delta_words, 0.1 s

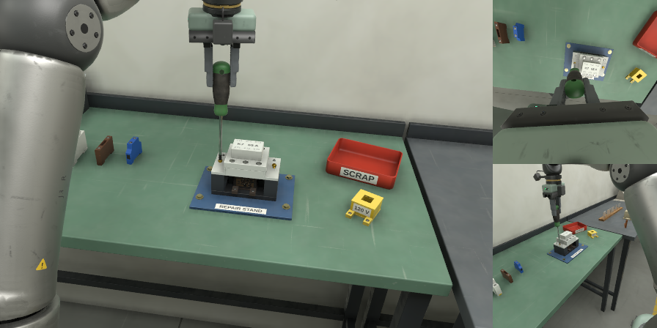R -34 297 750, 0 100 0, 100 0 9, 31. Camera 535, 2 54 84, 100 -4 0

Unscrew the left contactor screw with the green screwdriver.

R down 3 away 1 ccw 25 close 9
